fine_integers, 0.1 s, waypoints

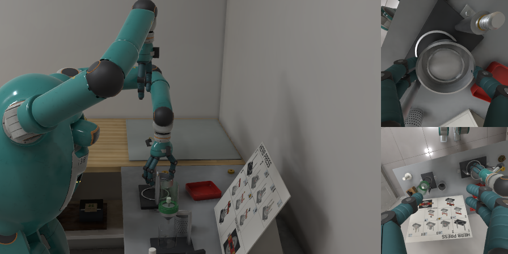R 357 -107 1261, 0 0 -100, 0 100 0, 71, tips 0 -45 146, 12 43 147, -12 43 147. L 402 103 879, -2 -1 -100, 72 70 -2, 84, tips 0 54 145, 12 -48 147, -12 -48 147. Base. Camera 528 -1605 1655, -1 95 -32, 100 3 5
35686,-10688,126133,-8,-31393,-33,7055,0,-4459,14575,1152,4306,14654,-1151,4306,14654,40220,10338,87948,-12220,-28841,298,8415,0,5351,14547,1151,-4795,14671,-1151,-4755,14655,0,0,0

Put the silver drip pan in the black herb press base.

35779,-10667,126135,-23,-31423,-29,7091,0,-4433,14575,1151,4394,14653,-1152,4394,14652,38546,9790,86149,-12179,-28834,357,7012,0,3125,14424,1151,-3014,14517,-1152,-3081,14502,1,0,0
